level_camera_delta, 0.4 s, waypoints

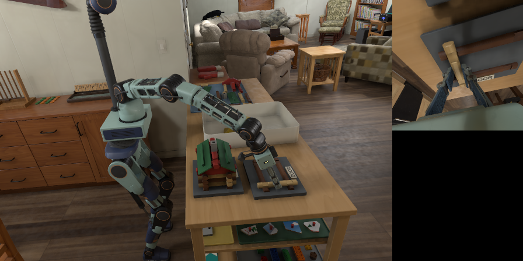R 263 721 809, 39 92 1, -3 0 100, 25. Base. Camera 764, -4 49 87, 100 9 0

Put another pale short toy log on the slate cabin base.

R497495500500500500508 B500500500
